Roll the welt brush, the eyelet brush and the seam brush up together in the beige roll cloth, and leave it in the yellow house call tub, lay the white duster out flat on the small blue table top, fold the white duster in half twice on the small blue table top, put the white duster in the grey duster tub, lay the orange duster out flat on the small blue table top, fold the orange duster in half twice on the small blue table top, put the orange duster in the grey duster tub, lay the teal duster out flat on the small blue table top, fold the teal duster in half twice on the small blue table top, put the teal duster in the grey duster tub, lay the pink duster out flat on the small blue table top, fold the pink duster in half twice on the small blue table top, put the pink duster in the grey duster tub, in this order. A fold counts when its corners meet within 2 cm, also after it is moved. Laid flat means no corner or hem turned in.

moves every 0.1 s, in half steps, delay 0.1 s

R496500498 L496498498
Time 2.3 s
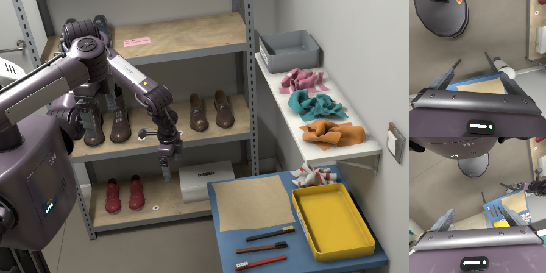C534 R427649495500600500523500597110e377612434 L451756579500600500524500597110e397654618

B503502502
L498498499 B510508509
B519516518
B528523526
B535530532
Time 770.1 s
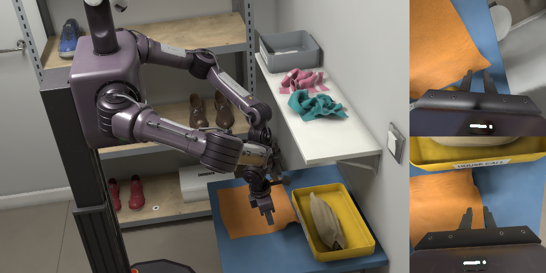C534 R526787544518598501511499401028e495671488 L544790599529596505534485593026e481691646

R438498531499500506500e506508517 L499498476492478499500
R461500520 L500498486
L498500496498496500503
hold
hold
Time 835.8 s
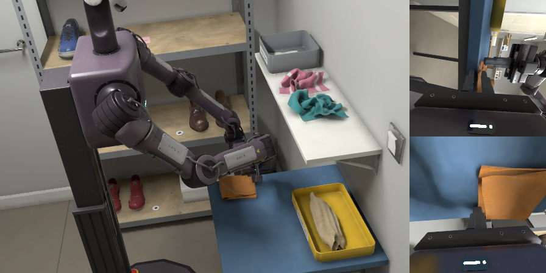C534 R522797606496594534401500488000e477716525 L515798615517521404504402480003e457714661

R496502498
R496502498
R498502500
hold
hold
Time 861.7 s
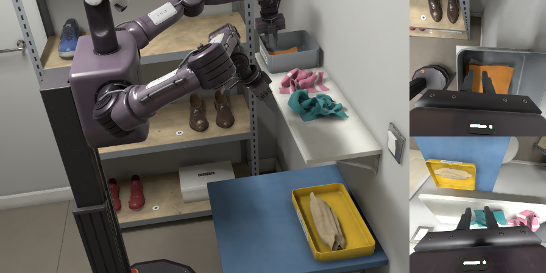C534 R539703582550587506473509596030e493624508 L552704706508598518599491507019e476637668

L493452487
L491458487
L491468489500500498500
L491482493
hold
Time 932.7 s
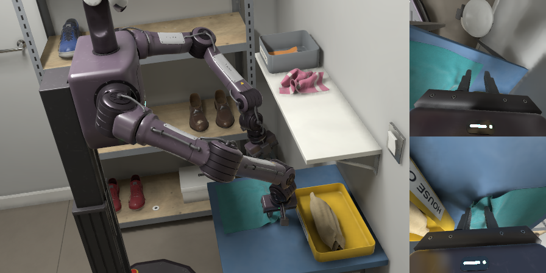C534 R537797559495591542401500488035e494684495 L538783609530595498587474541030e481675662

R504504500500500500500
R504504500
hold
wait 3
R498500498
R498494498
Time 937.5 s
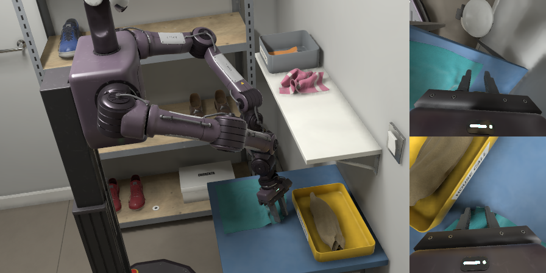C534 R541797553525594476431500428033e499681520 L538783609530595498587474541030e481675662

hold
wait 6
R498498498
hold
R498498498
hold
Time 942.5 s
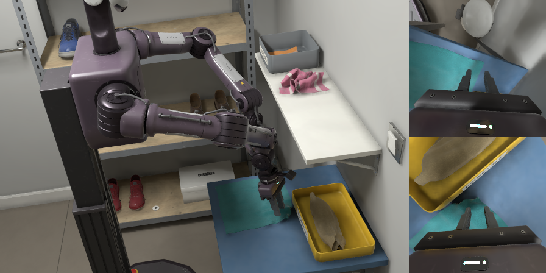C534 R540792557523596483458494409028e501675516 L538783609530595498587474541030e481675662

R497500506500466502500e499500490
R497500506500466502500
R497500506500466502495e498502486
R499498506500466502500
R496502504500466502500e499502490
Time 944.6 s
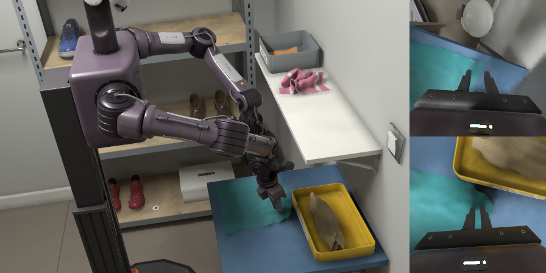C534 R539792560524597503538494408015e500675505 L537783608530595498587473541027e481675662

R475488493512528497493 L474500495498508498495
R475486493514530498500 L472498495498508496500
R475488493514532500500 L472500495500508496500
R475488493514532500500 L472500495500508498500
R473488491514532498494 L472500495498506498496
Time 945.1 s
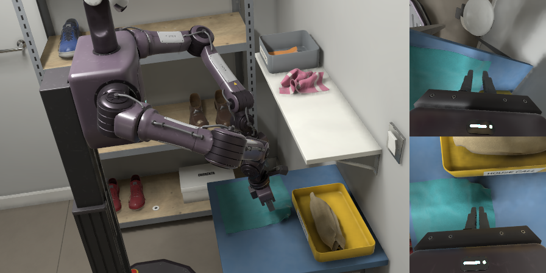C534 R532789558527596508509506401006e497676495 L530783607532594495589471534022e479675666

R473490491514532498500 L472500495498506496500
R473492491514532500500 L470500494498508496497
R475494493514532500500 L470502494498508496500e497496506
R475498493516532502500 L472502495500508496497e500496504
R475498491516532502500 L473502493500508496500
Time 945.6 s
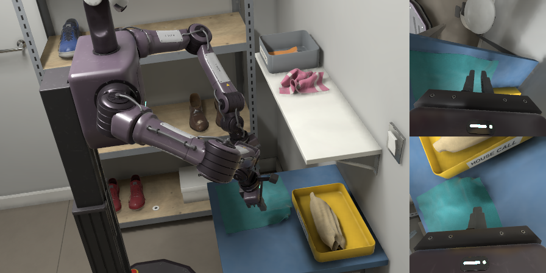C534 R525788556531594513478520404000e492678485 L523783605536593492591468528012e477675670

R475498491516530500500 L470502494499508494500
R473500491518530500500 L468502494499508494500
R473500491518530500500 L468504494501510494497
R473500491518530500500 L469506492499510494500
R473502491518530502500 L471508493499508494500
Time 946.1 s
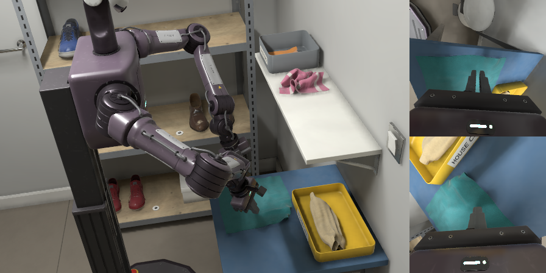C534 R518788553535592519452535420000e484681476 L515785603540591488591463520007e475676673

R475502489518530502500e479504477 L470508494499508494500
R475502491518528500500 L468508494499508492493
R475502491518528500500 L470508494499506492500e487518511
R475504493518528502500 L471508493499506494500e484522512
R477504493516526502500 L472510495499504494500e485522510
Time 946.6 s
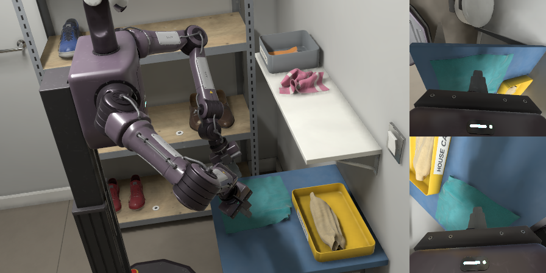C534 R512789551540589524431546443000e478683469 L507787601545588485589457515000e472679675

R477508493516526502500 L472514495499504494500e483526508
R475512493520528504500 L472518495499504494500e478530512
R475514493520528504500 L472518495499504494500e477532511
R474516495520526504500 L470518494499504494500e477530509
R476518495520524504500 L472518495498504496500e479528506
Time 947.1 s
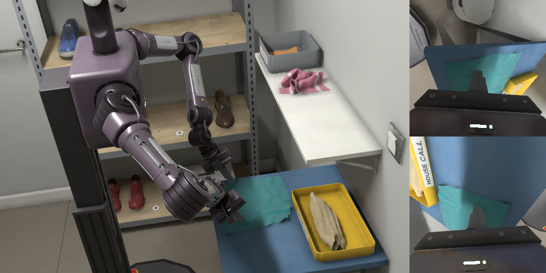C534 R505792549543586528418550472000e471687465 L500792600549585482587453512000e466687678

R480516496516522504500 L476518495498504496500e486522500
R484512496512518503500 L482514496498502496500e490518499
R488508499510512503500 L488510499e490516501
R492506499 L492506499498500498500e492510503
R496502500502502500500 Le496504502
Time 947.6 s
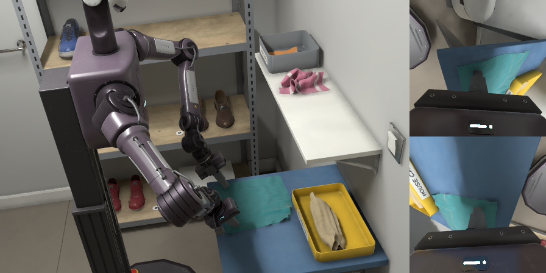C534 R502796548545584531414550489000e469689464 L496796599551584480586450511000e463692679

hold
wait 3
R500498502
hold
hold
hold
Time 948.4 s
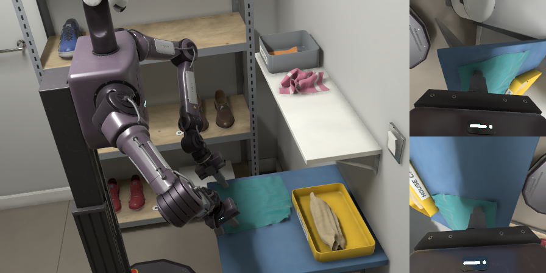C534 R502796548545584531414550490000e469689464 L496796599551584480586450511000e463692679

R498502502 L500502502
R498506502 L500506502502502500500
R498508502 L500508502
R498506502
R496504502 L498506502
R492504501 L494504501
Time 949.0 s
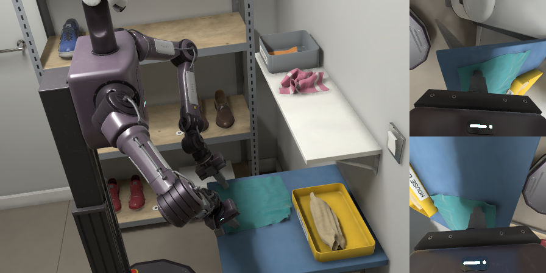C534 R502797548545584531414550490000e469690465 L496797599551584480586450510000e463692678

R484504500 L486504500
R474506499 L478506497
R466508496 L468508496
R460512495 L462512496
R458514495 L460514495
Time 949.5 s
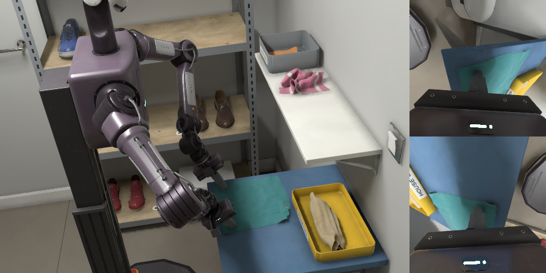C534 R498797548546583531414551490000e467691464 L492797598552583480586449510000e462693678

R456516495 L458516495500502502500
R460520495 L462518498
R466520494 L468520500
R470520494498498504500 L474520501
hold
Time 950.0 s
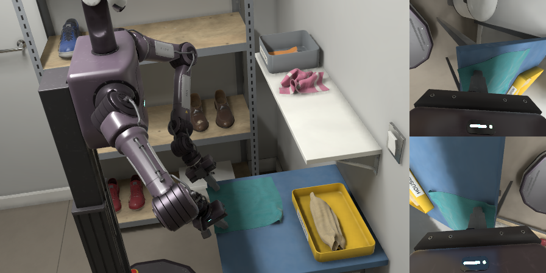C534 R492797548547582532415552491000e465692464 L487797597553582480585448511000e462695677

hold
hold
R479516491497498506510 L477514503502502504510
R473510489498498504515 L473508505502502502515e487508507
R472500485498498500500 L471500507500502498500e481512510
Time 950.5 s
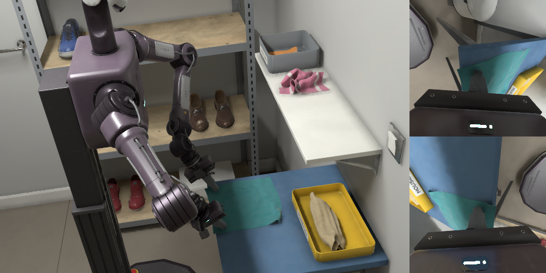C534 R490797548547582532415552490000e465692463 L485797597553582480585448510000e462695677

R472492485500498496523 L467492506501504494523e479512510
R471492487503496492500 L463494506501504492500e479518504
R471494487501496488512e479510493 L467496504501502488508e483526494
R475490489504496480500e468522496 L472492501498504480500e486538480
R473490491507496473506e462532500 L470492500497504471507e480550467
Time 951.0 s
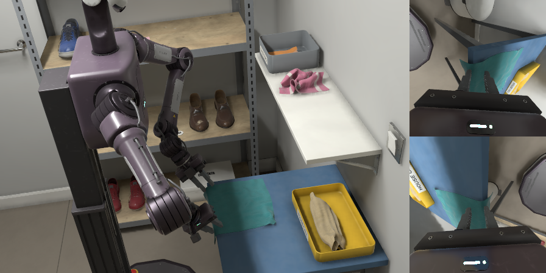C534 R484794544553577535420560489030e459694461 L478794598560577479580440508030e457702676

R471492491510496467500e459540505 L470490502500504468500e466560464
R473490493510496465507e458542511 L472490501500504466506e451562470
R477490493508496465500e464542516 L474490501500504464500e434560478
R479492493506498464504e463544520 L478492501500502462504e402556496
R481504494506500464500e457550527 L481502504500500462500e383550500
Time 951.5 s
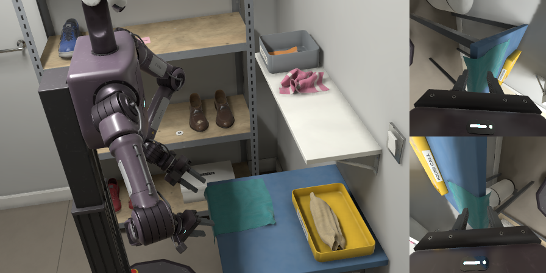C534 R477792542572555543443582492047e448705464 L470792597580555475558419505047e440718670

R483516494506500464503e450554534 L481516506502500464503e385542488
R485530494504500464500e438560545 L483532504504500464500e395540467
R487540494504500466504e429562556 L483542504504500466504e404538446
R487542494503500472500e430554560 L484542502504500470500e419532438
R489536495503500478500e441544557 L486536502503500478500e435524438
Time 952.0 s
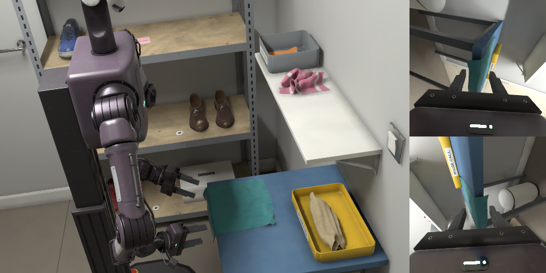C534 R473799540585526546473596496054e431721477 L466799599594526476527404502054e413729660

R492522497499500488500 L492522503501500488500e464512464
Le489504489
hold
hold
hold
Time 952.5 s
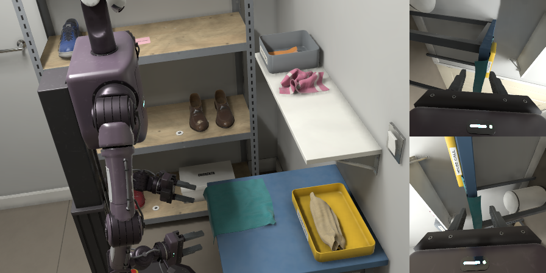C534 R472803540587519546480598496054e427724481 L465803599595519476520402501054e408730655

hold
hold
L500502500
R500500500
hold
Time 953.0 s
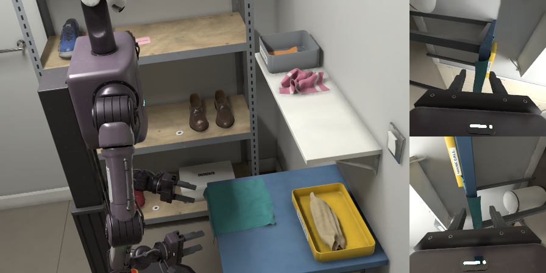C534 R472803540587520546480598496054e427724481 L465803599595519476520402501054e408730655

hold
hold
R506500503502502498503 L506498501500500500503
R516500504502502496504e493502507 L514498502500500498504e498498500
R526500505e492500503 L524500505e494500497
R532500504500502496505e496502504 L526500503498500496506e494500497
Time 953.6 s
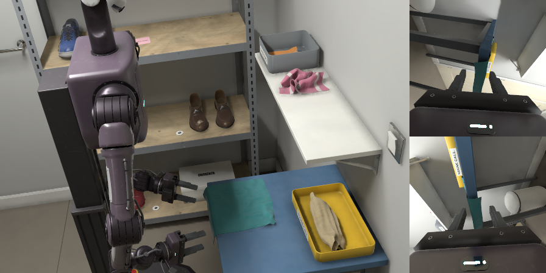C534 R474803540587518545481598498056e426724482 L467803599595518476519402501054e408730655

R530498506e500502504 L528498503e498500500
R525498507 L524498503e500500502
R521498507e502500498 L520498502500498500500e500500504
R519498506e498500498 L516498500e500500504
R515496506e498498498 L514496498e500500504
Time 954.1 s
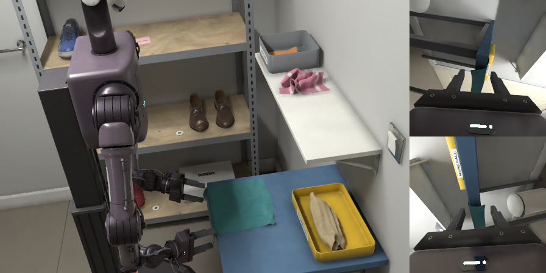C534 R482803542588516544483598498059e426724482 L475802600596517477518402502060e407730655

R514496504e498498498 L512496497e498498502
R508496503e496498498 L508498499e496498504
R502496502e494498497 L504498500e493498505
R500494500e493498495 L500494500e493498507
R498492500e493496493 L498490500e493496507
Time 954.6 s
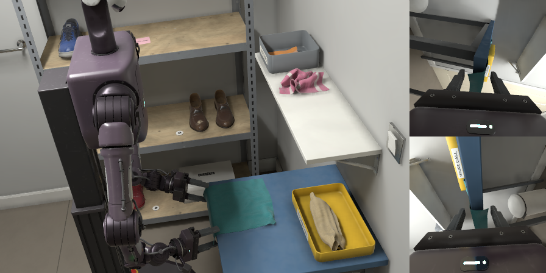C534 R485802543588516544483598498059e425724481 L477802599596517477518402502060e406730656

R498490500e493496493 L498490500e491496509
R498490502e493496493 L498490500e491496509
R496490500 L496492502e493496507
R494490499 L494492501
R492490499 L492490499
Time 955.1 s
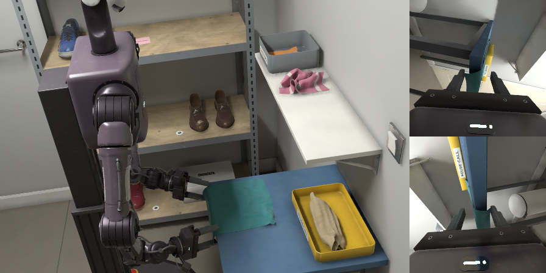C534 R484800542588517544483598498059e424722478 L477799599596517477518402502060e404729658

R490490501 L490490499
R488490499 L490490499
R490490499 L490492501e487496507
R492492501 L492492501e485494506
R492492501 L494490499e487494507
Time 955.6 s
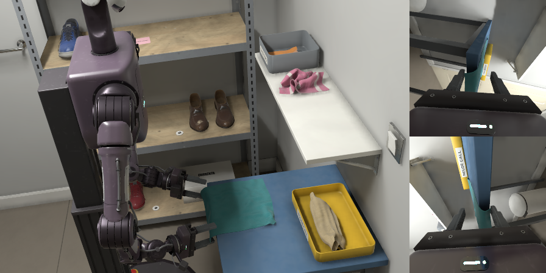C534 R482797542588517544483598498059e423721476 L475797599596517477518402502060e402728660

R494490499 L498488500
R498488500 L498490500
R498488500 L498490500
R498490500e493496495 L500490502
R500490502e489494495 L502490502
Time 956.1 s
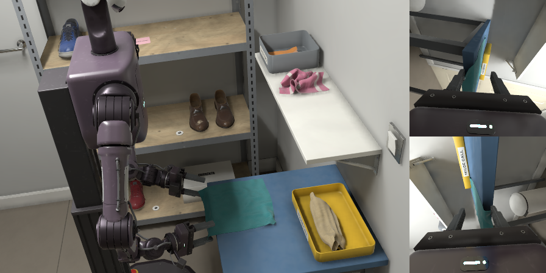C534 R481795542588517544482598498059e423719474 L474794599596517477518402502060e401726662

R502488502e491494493 L502488500
R500490500 L502490500
R500492500 L502492500
hold
hold
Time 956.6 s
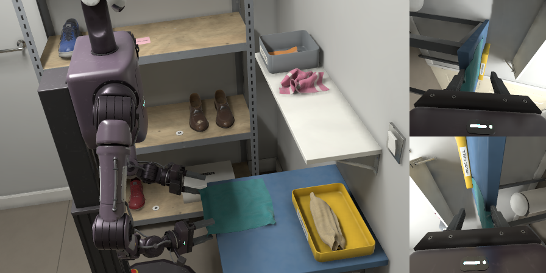C534 R482792542588517544482598498059e422718473 L475792599596517477518402502060e401726663

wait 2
R498498502502500498497 L498500500500500500492
R496500500502500498494 L498504502500500500485
R494502499 L498506502
R492502497498500500491 L498508500500502498477
R492502497 L498508500
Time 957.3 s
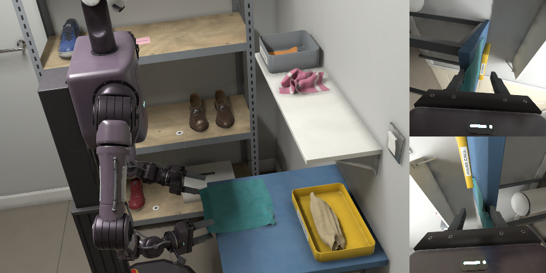C534 R481793542588515545483599499050e421718473 L475793599596517477517402502048e401726662

R492502499500498500496 L498508502500500500490
R492502499 L498508500
R492504499500500500495 L498508500500500500493
R492504499 L498508500
R494504499500500500496 L498506502500500500493
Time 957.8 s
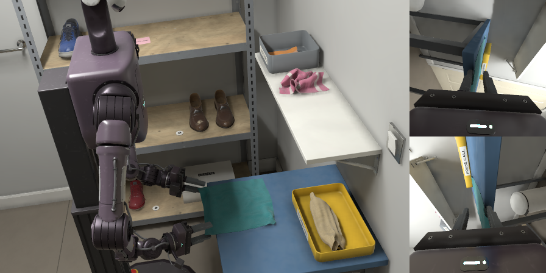C534 R479794542588516545483599498041e420718474 L475795599596516476517401502023e401727660

R494504499 L498506502
R496502500500500500497 L498506500500500500494
R498502500 L498506500
R498502500 L498506500500500500497
R498502502 L498506500
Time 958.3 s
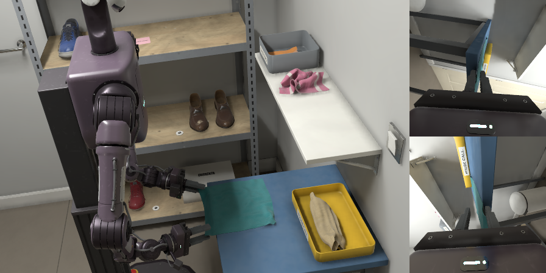C534 R478795541588516545483599498034e420719474 L475797599596516476517401502005e401728659

R498502500500500500496 L498504500500500500495
R498502500 L498504502
hold
hold
R500500500
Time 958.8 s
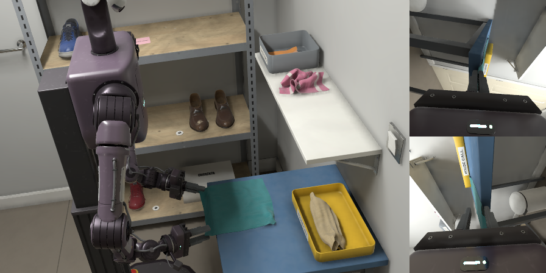C534 R478795541588516545483599498030e420719475 L474798599596516476517401502002e401728658

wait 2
R498502502500500500492
R498504502500500500483
R498506500 L498500500
R498508500498502500479
R496508502
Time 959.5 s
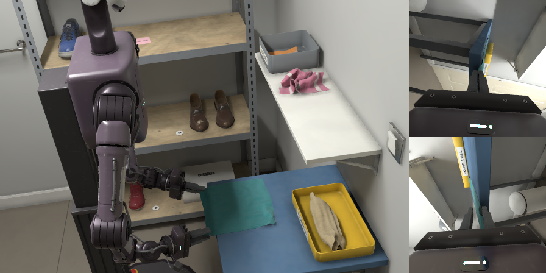C534 R478797541588516545483599498009e419720476 L474798599596516476517401502002e401728658

R496506502500500500500
R498504500
R500504500
hold
R498500502500500500497
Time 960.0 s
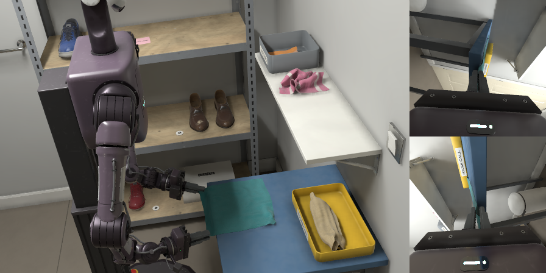C534 R478798541588516545483599498009e419721477 L474798599596516476517401502002e401728658

hold
R498500500
hold
R500500500
R500500500500500500495
hold
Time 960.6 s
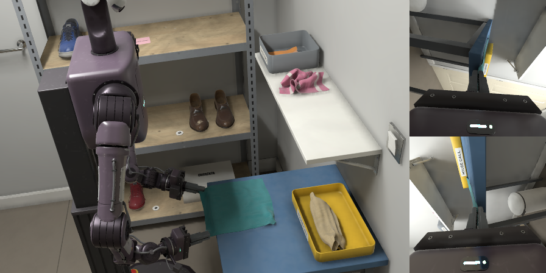C534 R478799541588516545483598498002e419721478 L474798599596516476517401502002e401728658

hold
hold
R502488502499500508500 L502488502499500510500
R504474502498500520500 L504474502497498522500
R504466502496500530500 L504464502494498530500
R506460503496498534500 L504460500494500534500
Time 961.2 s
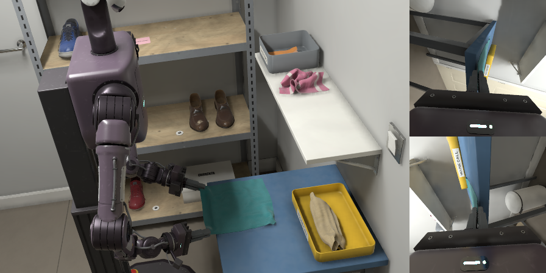C534 R479794541585529544470595497002e422714468 L475794599593529477531405504002e401723668

R506456503496498534500 L506456501496502534500
R508454503496498536500 L506454501496500534500
R510452503496500536500 L508454501494500536500
R512450503496500536500 L510454501494500536500
R516450504496500536500 L512454501496500536500
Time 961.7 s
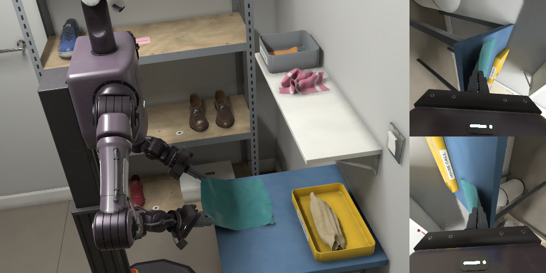C534 R481781542570557543440579493002e431695454 L477781599578557475561421508002e405713683

R516450504496498536500 L512454499496502536500
R514448504498498536500 L514452500494502536500
R512448503498500534500 L510454501494500536500
R506456503496500530500 L504460500496500530500
R500464502495500526500 L500464500497502524500
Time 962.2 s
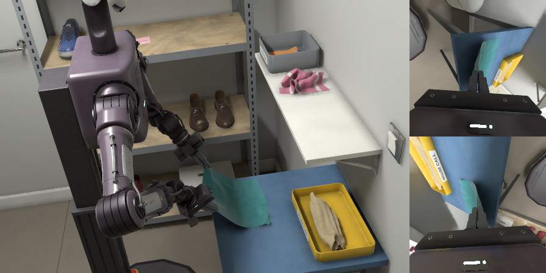C534 R486768542548578540418556490002e439677447 L481769599556578472583444511002e412703692

R498466502497500522500 L498468500497500522500e529484511
R496468502497498522500 L494470501497500522500e536494502
R494468499497498522500 L494470501497502522500e543506493
R494468499497500522500 L492470501497500522500e554512484
R492464501497500524500 L490468499497500524500e571514480
